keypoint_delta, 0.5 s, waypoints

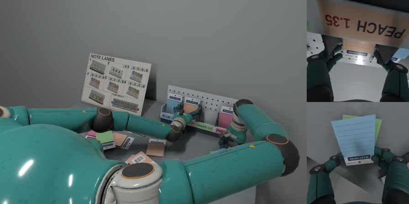R 330 666 628, 0 100 1, -39 -2 92, 69, tips 0 -43 145, 12 44 147, -12 41 146. L 182 584 864, 45 2 89, -89 12 45, 78, tips 0 48 145, 12 -47 147, -12 -47 147. Base. Camera 690, 0 54 84, 100 1 0

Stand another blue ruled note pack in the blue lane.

R493468502500501519509499491t500512499i500488499m500494500 L482487472497500502505499498t500500500i500500500
